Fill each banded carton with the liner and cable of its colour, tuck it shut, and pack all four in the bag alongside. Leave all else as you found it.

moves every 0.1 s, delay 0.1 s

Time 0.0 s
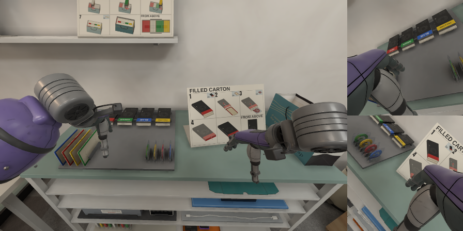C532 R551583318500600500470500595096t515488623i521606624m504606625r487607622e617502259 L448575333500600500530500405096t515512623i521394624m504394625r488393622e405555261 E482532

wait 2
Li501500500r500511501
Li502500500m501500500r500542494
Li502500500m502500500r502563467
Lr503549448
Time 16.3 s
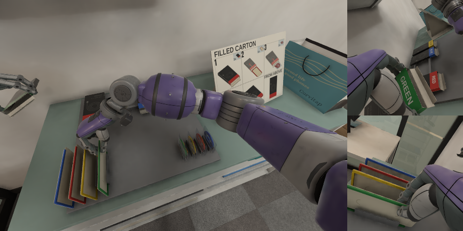C550 R443599300491597476403486480000t515538625i524552626m506553626r490541565e543564309 L380573330527594521427534441084t516502625i524403626m506403625r490457556e394537254 E481549

Rt502520492i498492496m499490495
Rt502518493r500500497
Ri498492497m499489495r500500497 L501500500
R500499500 L503502501499498500500
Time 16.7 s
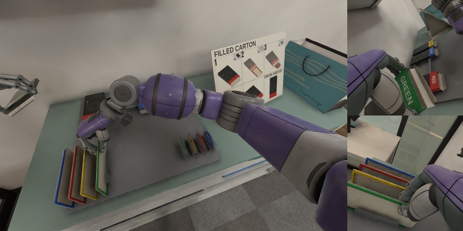C550 R443599300491597476403486480000t515541624i524551624m506552625r490541562e543564309 L380573330527594521427534441084t516502625i524403626m506403625r490457556e394537254 E481549

R500497500m500489494r500500497 L506503501497496500500
R500491500r500501497 L512505501495493501500
R500483500e500489506 L518507502494491501500
R500473500 L524509502492488501500
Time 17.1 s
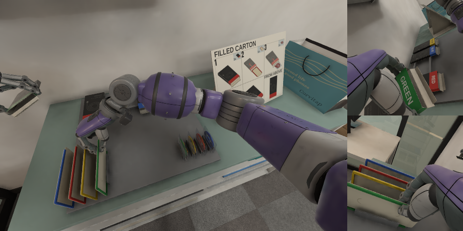C550 R443597300491597476403486480000t515540624i523551625m507552625r490541559e543563309 L382575330525595519430531436084t516502625i524403626m506403625r490457556e391541248 E481549

R501465500t502518492r500501498 L528510502490485501500e489506475
R504461501499502499500 L529510502490485501500
R508462502498504498500 L529511502489485501500
R513471505497507497500 L528511503489485501500
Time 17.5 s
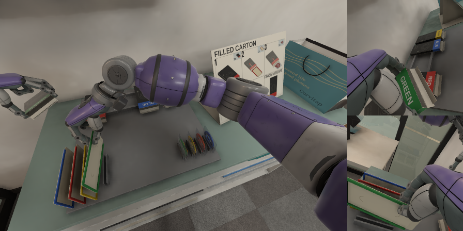C550 R443584300491597476403486481000t516541624i523551625m507551625r490543556e543556312 L393579331520598510444519420084t516502625i524403626m506403625r490457556e387544238 E481549

R519479507497510496500 L529511504489484501500
R526489508496513494500 L529511504490484501500
R530495509495515493500 L529511503490485502500
R531497510495516492500e530491501 L528511503489485502500
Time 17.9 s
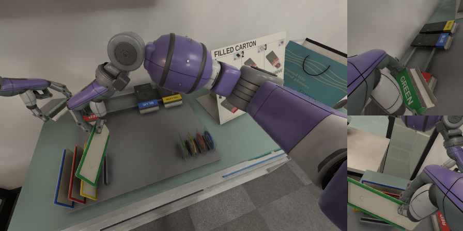C550 R451574303493596473400492496000t516541623i523551625m507551625r490543556e550551314 L405584331517598498463505407084t516502625i524403626m506403625r490457556e387544238 E481549

R531498510495516493500e529490500 L528510503490485501500
R531498510495517493500 L528509502493487501500
R532499510495517492500 L528507501497489502500
R531498510495516492500 L527503501503492503500
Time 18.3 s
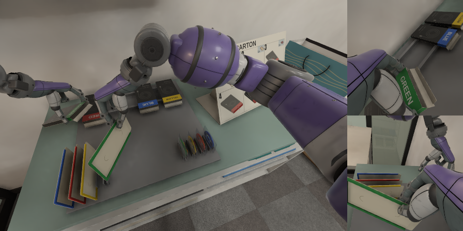C550 R465573307496594467402503521000t516541623i523551625m507551625r490543556e563548314 L417588332516598488483490402084t516502625i524403626m506403625r490457556e389544242 E481549

R531498509495516492500 L527501500509495504500e498500496
R531498509495516493500 L527499498514498504500
R532498510496516492500 L528496497517500504500
R531498510496516492500 L528496497517501504500
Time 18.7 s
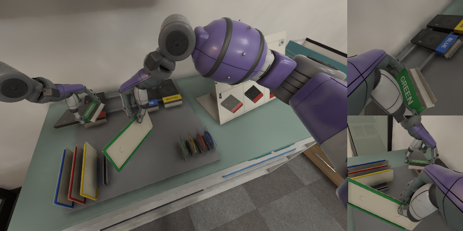C550 R478572310497592461411515543000t516541623i523551625m507551625r490543556e574545312 L429589332511599500492501400084t516502625i524403626m506403625r490457556e388544240 E481549

R531498510495516493500 L527497498518501505500
R532499510495516493500 L527497498518501505500
R531499510495516492500 L528497497518501505500
R527499510495517492500e517489493 L528497497519501505500
